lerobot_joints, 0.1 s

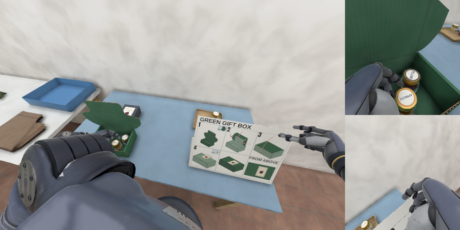R joints 23 39 -14 130 32 -71 90, 548 -172 327, 42 72 -56, 87 -50 1, 44, tips 15 6 125, 15 88 126, 6 44 74, -10 40 66, -21 39 59. L joints -43 26 56 85 106 -76 -34, 193 522 53, 19 -67 -72, -96 -27 0, 38, tips 16 -10 124, 15 -83 125, 6 -43 73, -10 -40 63, -21 -39 58. Torso joints 766. Base. Head 35 48. Camera 115 45 675, 55 38 -74, 57 -82 0
{"right_j1.pos": 22.8, "right_j2.pos": 39.3, "right_j3.pos": -14.3, "right_j4.pos": 129.8, "right_j5.pos": 32.3, "right_j6.pos": -70.8, "right_j7.pos": 90.3, "right_grip.pos": 46, "right_thumb_x.pos": 15.3, "right_thumb_y.pos": 6.3, "right_thumb_z.pos": 124.6, "right_index_x.pos": 15.3, "right_index_y.pos": 87.8, "right_index_z.pos": 125.8, "right_middle_x.pos": 6.1, "right_middle_y.pos": 43.8, "right_middle_z.pos": 74.5, "right_ring_x.pos": -9.6, "right_ring_y.pos": 39.8, "right_ring_z.pos": 66.0, "right_little_x.pos": -21.1, "right_little_y.pos": 39.4, "right_little_z.pos": 59.4, "left_j1.pos": -43.4, "left_j2.pos": 26.1, "left_j3.pos": 56.2, "left_j4.pos": 85.4, "left_j5.pos": 105.5, "left_j6.pos": -75.6, "left_j7.pos": -33.5, "left_grip.pos": 40, "left_thumb_x.pos": 15.7, "left_thumb_y.pos": -10.2, "left_thumb_z.pos": 124.4, "left_index_x.pos": 15.1, "left_index_y.pos": -82.8, "left_index_z.pos": 125.4, "left_middle_x.pos": 6.2, "left_middle_y.pos": -43.4, "left_middle_z.pos": 73.3, "left_ring_x.pos": -9.7, "left_ring_y.pos": -40.2, "left_ring_z.pos": 63.1, "left_little_x.pos": -21.1, "left_little_y.pos": -38.6, "left_little_z.pos": 58.3, "t1.pos": 765.6, "forward.pos": 0.0, "left.pos": 0.0, "turn_left.pos": 0.0, "pan.pos": 35.0, "tilt.pos": 48.1}

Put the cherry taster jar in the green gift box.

{"right_j1.pos": 22.8, "right_j2.pos": 39.3, "right_j3.pos": -14.3, "right_j4.pos": 129.8, "right_j5.pos": 32.3, "right_j6.pos": -70.8, "right_j7.pos": 90.3, "right_grip.pos": 46, "right_thumb_x.pos": 15.2, "right_thumb_y.pos": 6.3, "right_thumb_z.pos": 124.6, "right_index_x.pos": 14.8, "right_index_y.pos": 87.0, "right_index_z.pos": 125.7, "right_middle_x.pos": 6.1, "right_middle_y.pos": 43.8, "right_middle_z.pos": 74.6, "right_ring_x.pos": -9.7, "right_ring_y.pos": 39.9, "right_ring_z.pos": 66.7, "right_little_x.pos": -20.9, "right_little_y.pos": 39.4, "right_little_z.pos": 60.2, "left_j1.pos": -44.1, "left_j2.pos": 26.1, "left_j3.pos": 56.8, "left_j4.pos": 86.7, "left_j5.pos": 105.7, "left_j6.pos": -75.7, "left_j7.pos": -32.4, "left_grip.pos": 40, "left_thumb_x.pos": 14.7, "left_thumb_y.pos": -10.2, "left_thumb_z.pos": 124.4, "left_index_x.pos": 15.2, "left_index_y.pos": -82.6, "left_index_z.pos": 125.4, "left_middle_x.pos": 6.2, "left_middle_y.pos": -43.4, "left_middle_z.pos": 73.5, "left_ring_x.pos": -9.7, "left_ring_y.pos": -40.2, "left_ring_z.pos": 65.1, "left_little_x.pos": -20.7, "left_little_y.pos": -38.8, "left_little_z.pos": 58.7, "t1.pos": 765.7, "forward.pos": 0.0, "left.pos": 0.0, "turn_left.pos": 0.0, "pan.pos": 34.9, "tilt.pos": 48.1}
